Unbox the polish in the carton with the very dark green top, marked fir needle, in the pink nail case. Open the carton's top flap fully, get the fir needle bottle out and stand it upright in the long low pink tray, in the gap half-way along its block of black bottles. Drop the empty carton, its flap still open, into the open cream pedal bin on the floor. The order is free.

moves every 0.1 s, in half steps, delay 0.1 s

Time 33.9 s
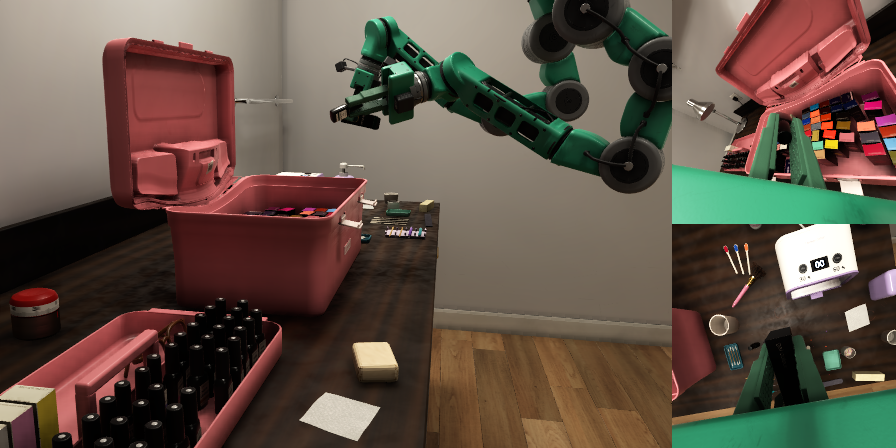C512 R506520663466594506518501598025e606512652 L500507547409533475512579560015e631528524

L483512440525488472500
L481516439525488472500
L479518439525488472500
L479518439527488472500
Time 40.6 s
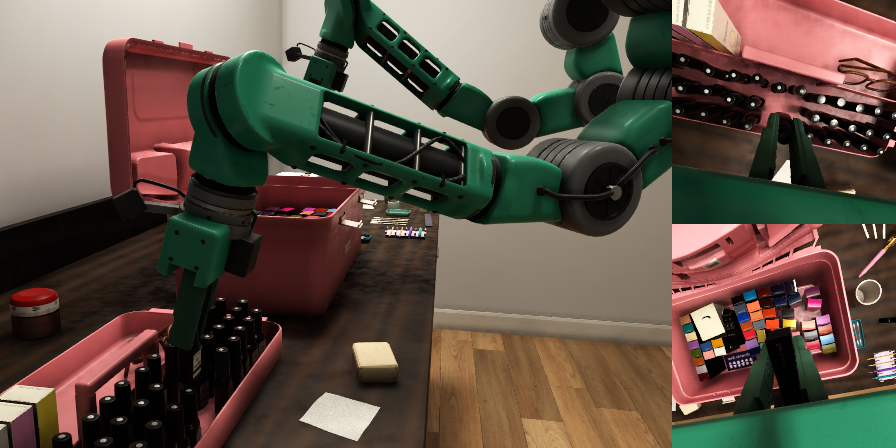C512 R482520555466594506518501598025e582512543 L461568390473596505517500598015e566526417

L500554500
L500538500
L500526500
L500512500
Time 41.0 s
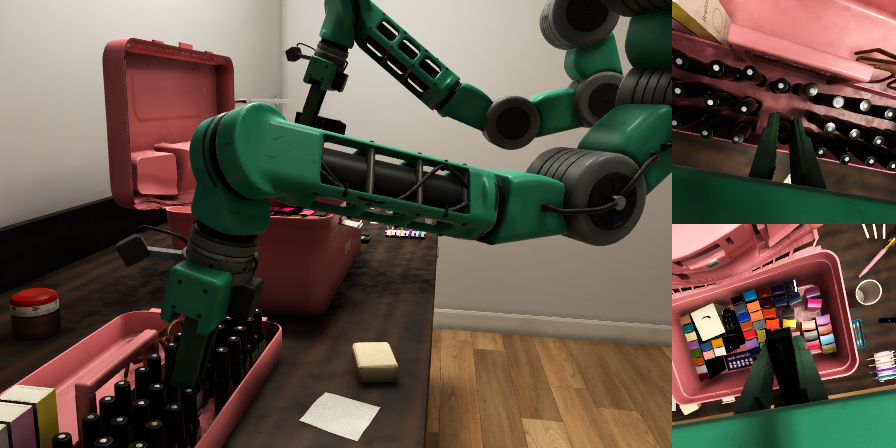C512 R482520555466594506518501598025e582512543 L461577390473596505517500598015e567527417

hold
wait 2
L500502500
L500508500
L500512500
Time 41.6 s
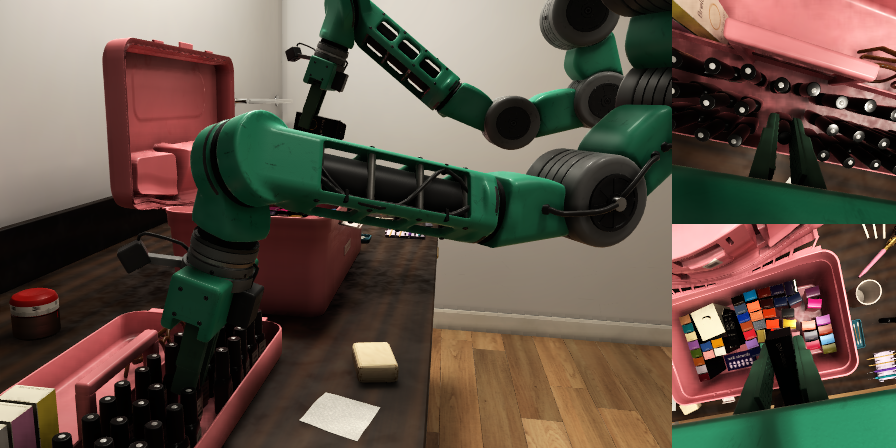C512 R482520555466594506518501598025e582512543 L461578390473596505517500598015e568528417

L500512500
L500512500
L500500500
hold
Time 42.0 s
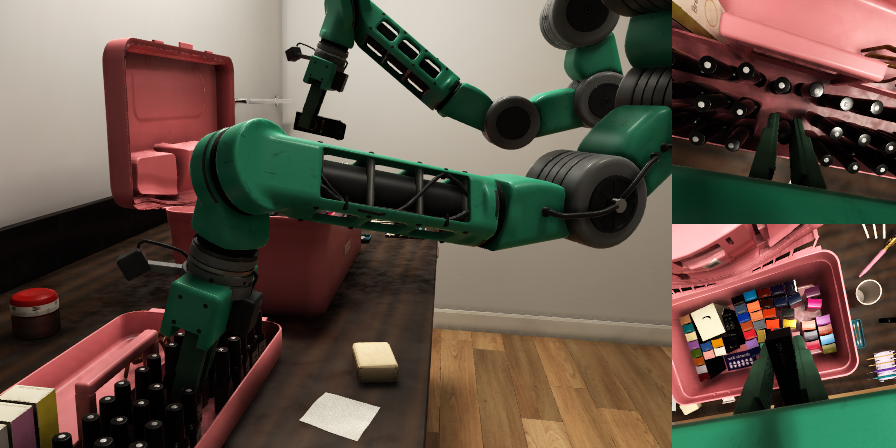C512 R482520555466594506518501598025e582512543 L461579390473596505517500598015e568528417

hold
hold
hold
hold
L500500500500500500513
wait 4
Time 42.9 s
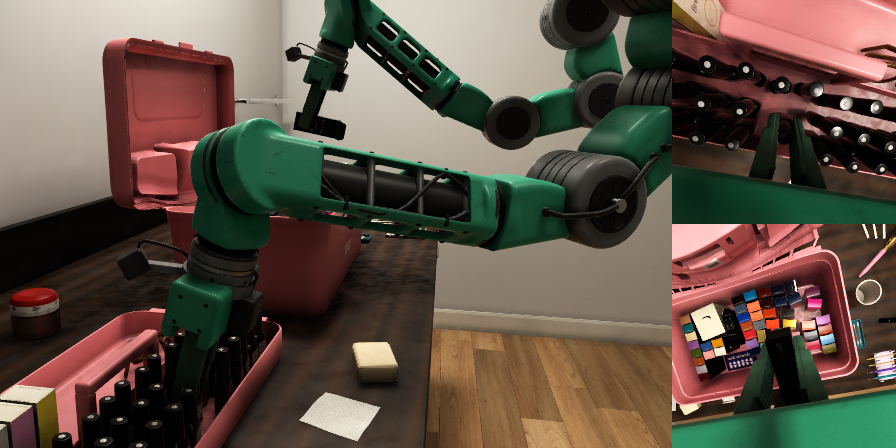C512 R482520555466594506518501598025e582512543 L461579390473596505517500598016e568528417

hold
hold
L502494502
L502482502
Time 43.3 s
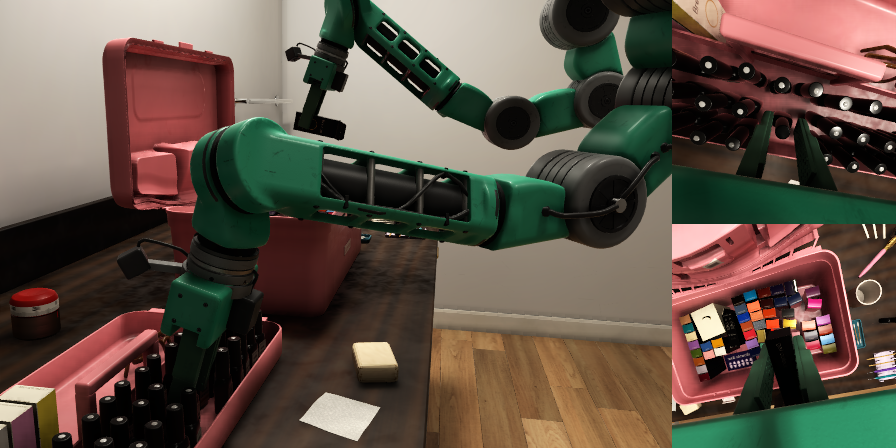C512 R482520555466594506518501598025e582512543 L461579390473596505517500598028e568528417

L504460499
L508440498
L514418497
L520404496
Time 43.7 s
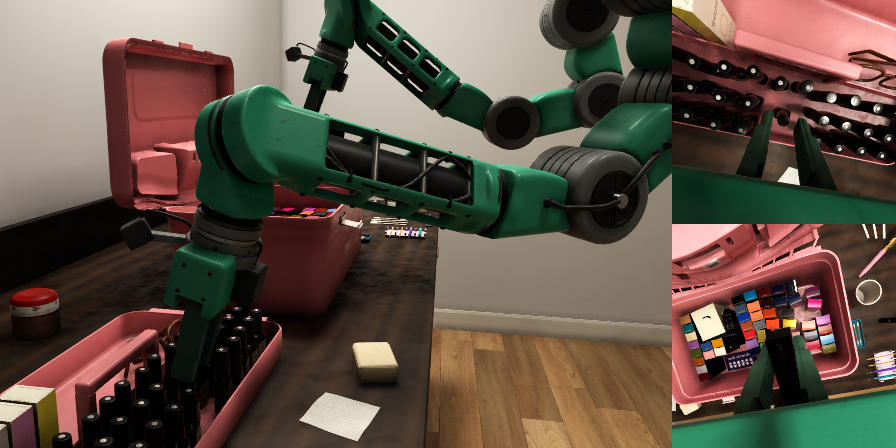C512 R482520555466594506518501598025e582512543 L463568390472596505517500598028e568526417

L528396498500498500500
L537398502500492500500
L551404510501482504500
L563414518499474506500
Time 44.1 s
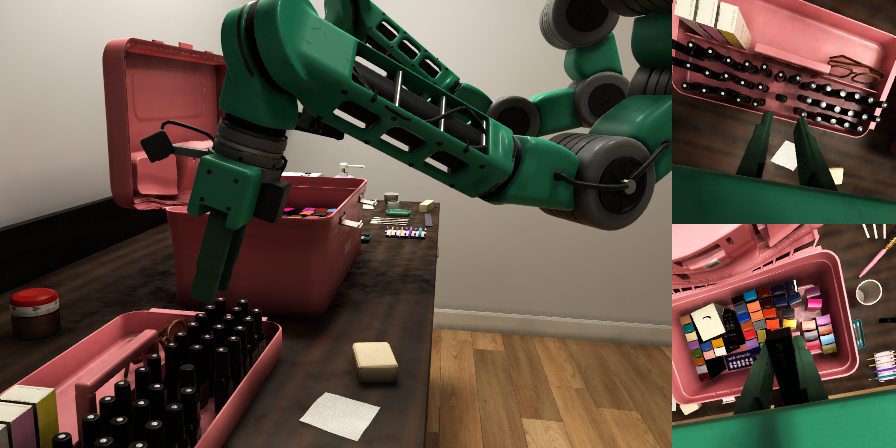C512 R482520555466594506518501598025e582512543 L469550390471596504514500599028e570523417

L572420522500466508500
L572426524500464510500
L559440520502470508500
L544458515501480504500
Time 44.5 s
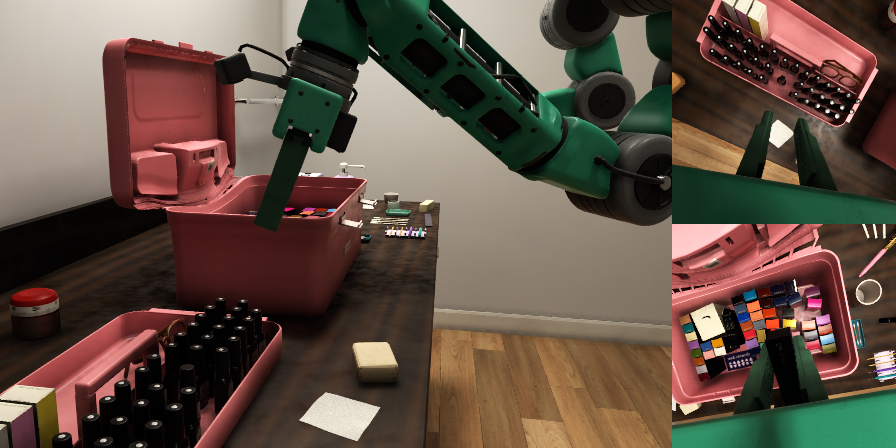C512 R482520555466594506518501598025e582512543 L484533395464593496489501599028e584523423

L524476507500488502500
hold
hold
L500500500
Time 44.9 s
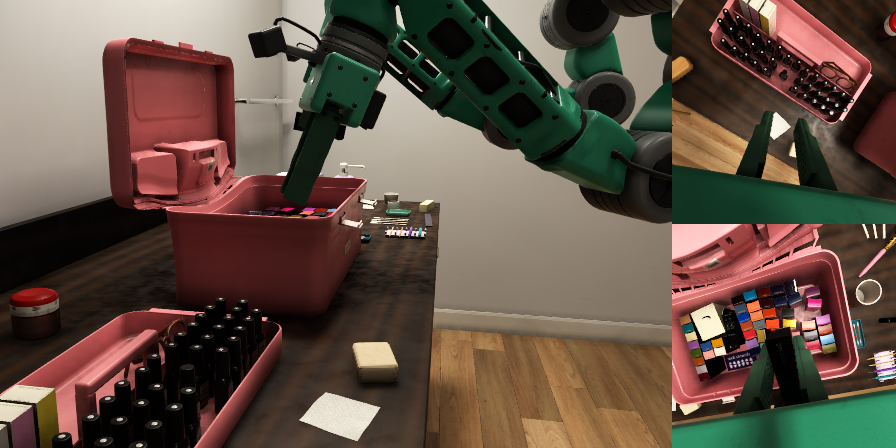C512 R482520555466594506518501598025e582512543 L487530396463593494484500599028e586522423

hold
hold
B500497500
B500492501
B500487502
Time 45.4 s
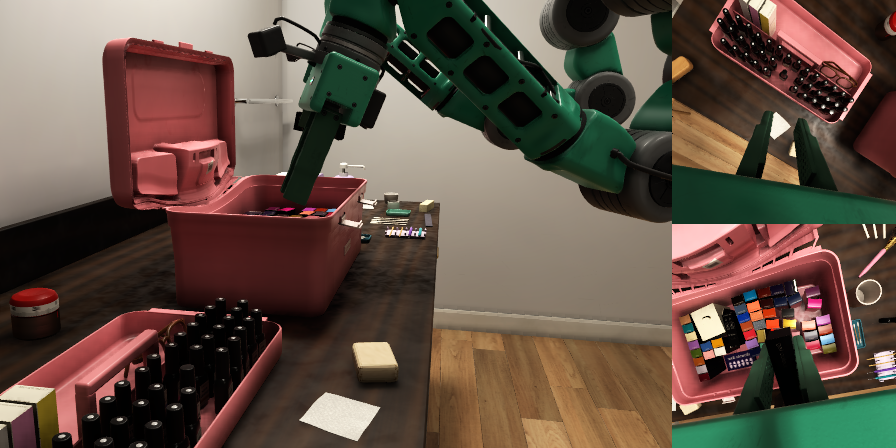C512 R482520555466594506518501598025e582512544 L487529397463593494484500599028e586522425

B500483503
B500478503
B500474504
B500469504
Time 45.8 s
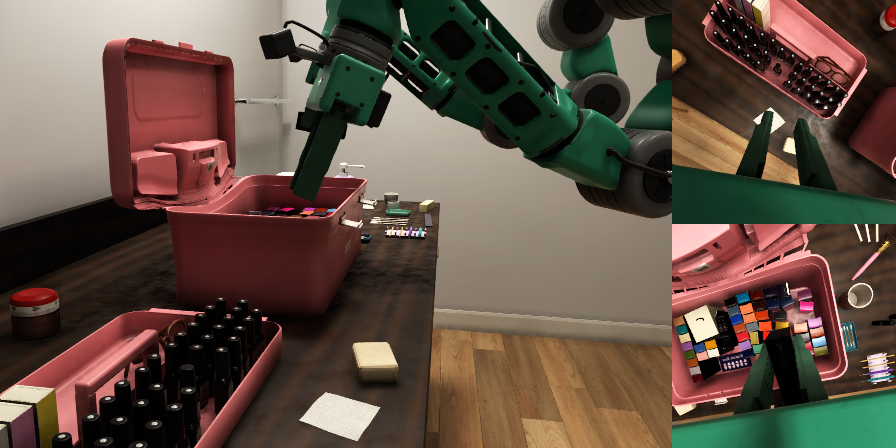C512 R483520563466594505517501598025e583512552 L490529404463593493483500599028e588522433

B500465505
B500460506
B500456506
B501453507
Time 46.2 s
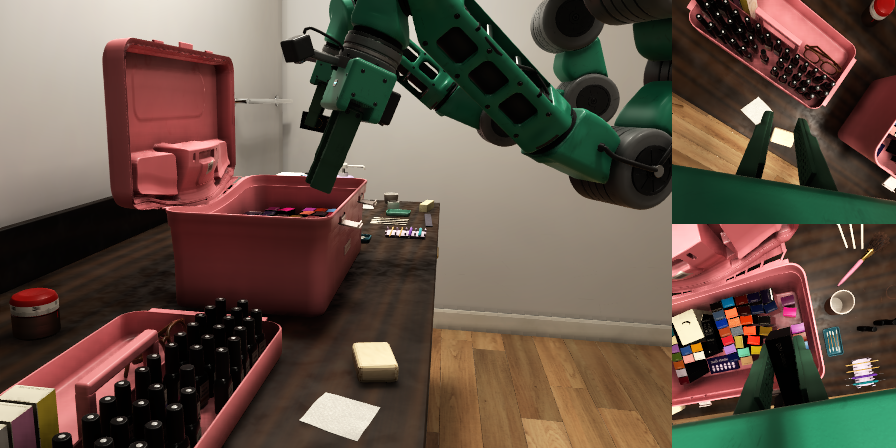C512 R484520577466594505516501599025e585512568 L494529418463593493482500598028e592522448

B501449507
B500446508
B500443508
B500439509
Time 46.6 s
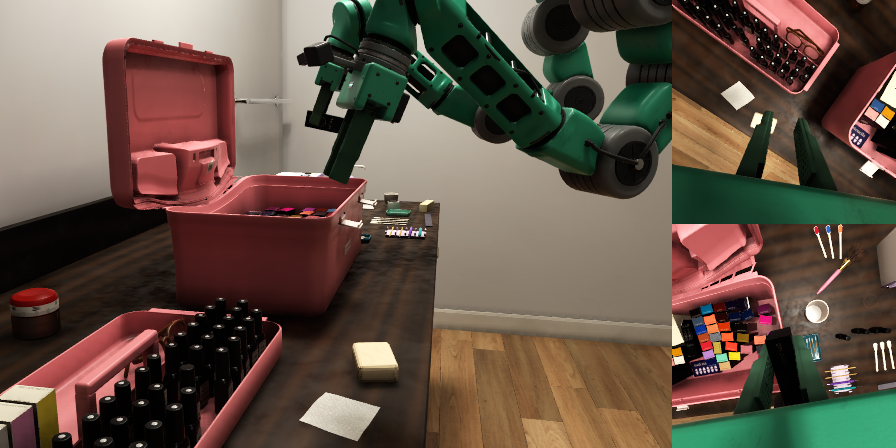C512 R486520593466594504514501599025e586512583 L498529435464593492480500598028e595522464

B501436509
B501433510
B501431510
B500428510
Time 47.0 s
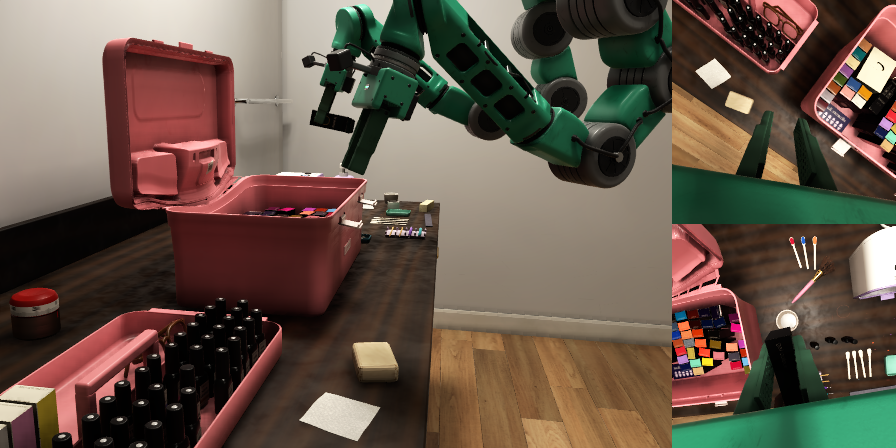C512 R487520620466594503511501599025e588512615 L505529462464593491477500597028e601522497

B500426510
B501425511
B501423511
B501422511
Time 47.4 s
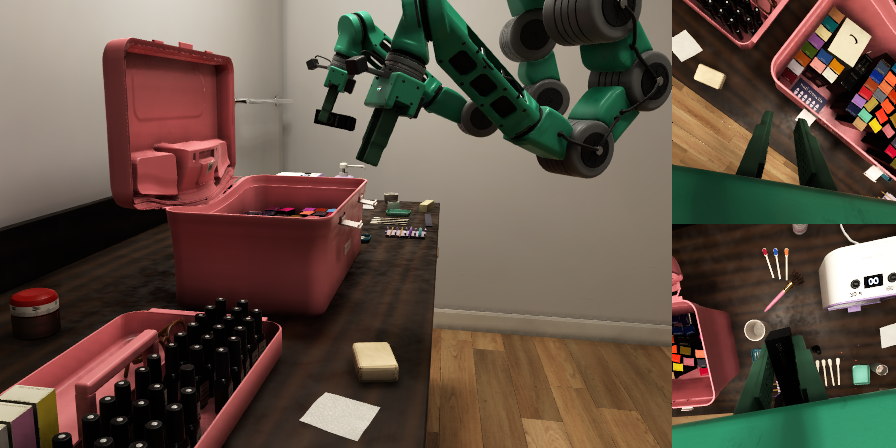C512 R488520643466594502508501600025e589512638 L510529485464593490474500597028e605522519

B501422511
B501421512
B501419512
B501419512
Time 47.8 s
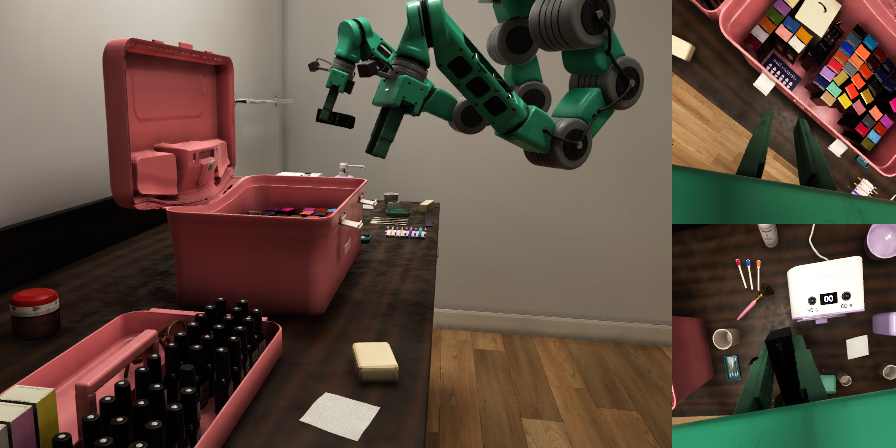C512 R488520675466594501505501600025e589512677 L516529518464593489471500596028e610522560

B501420511
B500420511
B500422511
B501422511
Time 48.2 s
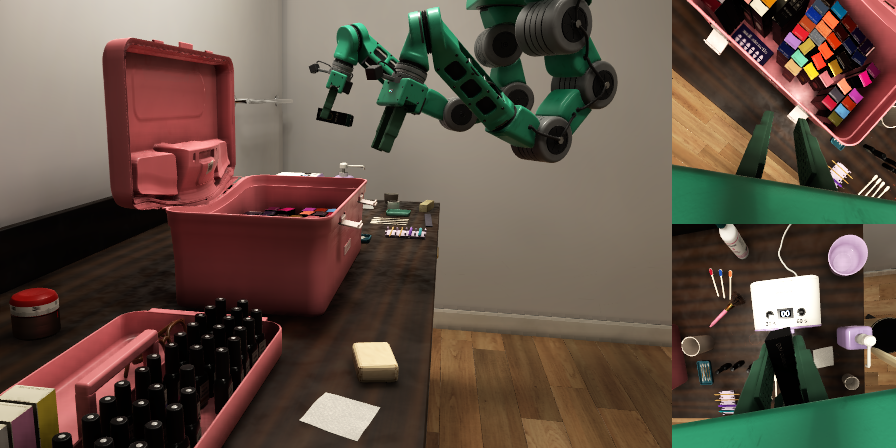C512 R488520704466594500501501600025e588512709 L520530548465593488468500595028e613522592

B501423511
B501425511
B501427511
B501430510
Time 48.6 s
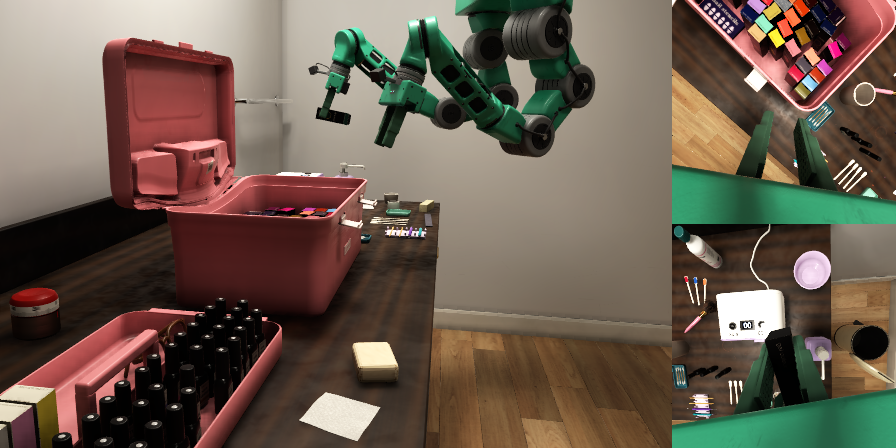C512 R486520731466594499498501600025e586512740 L523530577465593487465500594028e614522623

B500432510
B500434509
B500436509
B501439509
